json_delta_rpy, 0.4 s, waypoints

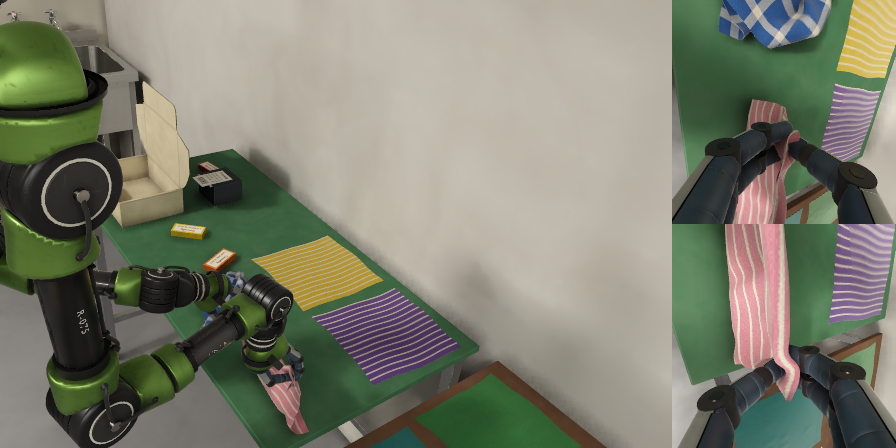R 492 -148 139, 55 0 -83, 83 1 55, 0, tips 0 -5 146, 12 4 147, -12 5 147. L 490 70 140, 56 1 -83, 83 1 56, 0, tips 0 7 144, 12 -1 146, -12 -4 146. Base. Camera -47 -890 1071, 55 65 -52, 80 -60 9

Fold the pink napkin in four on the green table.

{"right": {"position": {"x": -7.6, "y": 0.0, "z": 3.4}, "rotation": {"roll": 0.0, "pitch": -0.3, "yaw": 0.0}, "thumb": {"thumb_x": 0.0, "thumb_y": 30.3, "thumb_z": -19.9}, "index": {"index_x": 0.0, "index_y": -22.3, "index_z": -13.2}, "middle": {"middle_x": 0.0, "middle_y": -26.5, "middle_z": -14.3}}, "left": {"position": {"x": -7.6, "y": 0.5, "z": 3.4}, "rotation": {"roll": 0.0, "pitch": -0.3, "yaw": -0.1}, "thumb": {"thumb_x": 0.0, "thumb_y": -26.3, "thumb_z": -16.0}, "index": {"index_x": 0.0, "index_y": 19.2, "index_z": -11.5}, "middle": {"middle_x": 0.0, "middle_y": 22.3, "middle_z": -12.7}}, "base": {"forward": 0.0, "left": 0.1, "turn_left": 0.0}}
